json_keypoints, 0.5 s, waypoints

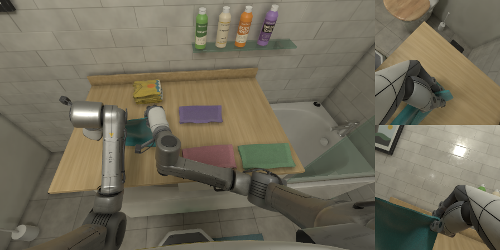R 599 118 1060, 60 35 -72, 77 -1 64, 0, tips 17 41 135, 26 55 136, 7 55 137, -11 51 132. L 598 314 1058, 86 0 -51, 45 -47 76, 0, tips 17 -39 136, 26 -53 135, 6 -54 137, -11 -51 132. Base. Head -5 52. Camera 130 -6 1595, 61 -5 -79, -8 -100 0
{"right": {"points": [526.5, 76.6, 1145.7, 591.2, 118.6, 1053.2, 606.6, 118.4, 1066.1], "thumb": [16.9, 41.3, 135.2], "index": [25.8, 54.8, 135.9], "middle": [6.7, 55.3, 136.9], "ring": [-11.0, 51.3, 131.7]}, "left": {"points": [494.7, 314.2, 1119.0, 602.7, 309.7, 1065.9, 593.8, 319.2, 1050.7], "thumb": [16.6, -39.5, 135.8], "index": [25.8, -53.0, 135.4], "middle": [6.5, -53.7, 136.8], "ring": [-11.2, -51.3, 131.7]}, "base": [0.0, 0.0, 0.000], "head": [-0.085, 0.908]}

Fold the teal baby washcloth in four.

{"right": {"points": [567.8, 76.4, 1112.8, 631.9, 118.8, 1020.1, 647.5, 118.7, 1033.1], "thumb": [18.9, 60.0, 128.3], "index": [22.6, 43.5, 132.2], "middle": [6.1, 48.3, 133.4], "ring": [-11.0, 51.2, 131.7]}, "left": {"points": [536.9, 314.6, 1089.4, 643.5, 309.8, 1033.6, 634.3, 319.7, 1018.8], "thumb": [19.0, -60.3, 128.8], "index": [22.0, -43.1, 132.0], "middle": [5.8, -47.2, 133.3], "ring": [-11.2, -51.7, 131.7]}, "base": [0.0, -0.2, 0.000]}
